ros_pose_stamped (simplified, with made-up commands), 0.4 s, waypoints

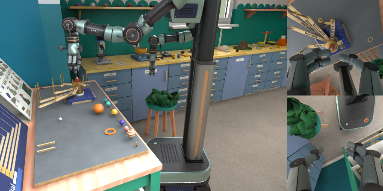R 175 -255 46, 0 -3 -100, 13 99 -3, 60, tips 0 -39 146, 12 38 146, -12 38 146. L 620 142 175, 0 0 -100, -10 -100 0, 18, tips 0 18 130, 12 -17 131, -12 -17 131. Base. Camera 292 1215 477, -3 -92 -39, -100 3 1
right_pose: {position: {x: 0.1750, y: -0.2552, z: 0.0461}, orientation: {x: 0.064, y: 0.998, z: -0.017, w: 0.002}}
right_gripper: {position: 0.0595}
right_thumb: {thumb_x: 0.0000, thumb_y: -0.0389, thumb_z: 0.1455}
right_index: {index_x: 0.0115, index_y: 0.0377, index_z: 0.1464}
right_middle: {middle_x: -0.0115, middle_y: 0.0377, middle_z: 0.1464}
left_pose: {position: {x: 0.6200, y: 0.1423, z: 0.1752}, orientation: {x: 0.999, y: -0.049, z: 0.002, w: 0.002}}
left_gripper: {position: 0.0184}
left_thumb: {thumb_x: 0.0000, thumb_y: 0.0182, thumb_z: 0.1298}
left_index: {index_x: 0.0115, index_y: -0.0175, index_z: 0.1308}
left_middle: {middle_x: -0.0115, middle_y: -0.0172, middle_z: 0.1310}
base: {forward: 0.0000, left: 0.0000, turn_left: 0.000}

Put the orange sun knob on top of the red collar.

right_pose: {position: {x: 0.1749, y: -0.2547, z: 0.0462}, orientation: {x: 0.064, y: 0.998, z: -0.017, w: 0.002}}
right_gripper: {position: 0.0598}
right_thumb: {thumb_x: 0.0000, thumb_y: -0.0387, thumb_z: 0.1456}
right_index: {index_x: 0.0115, index_y: 0.0383, index_z: 0.1465}
right_middle: {middle_x: -0.0115, middle_y: 0.0383, middle_z: 0.1465}
left_pose: {position: {x: 0.5960, y: 0.1783, z: 0.1795}, orientation: {x: 0.999, y: -0.049, z: 0.001, w: 0.002}}
left_gripper: {position: 0.0832}
left_thumb: {thumb_x: 0.0000, thumb_y: 0.0542, thumb_z: 0.1460}
left_index: {index_x: 0.0115, index_y: -0.0534, index_z: 0.1469}
left_middle: {middle_x: -0.0115, middle_y: -0.0535, middle_z: 0.1470}
base: {forward: 0.0000, left: 0.0001, turn_left: 0.000}
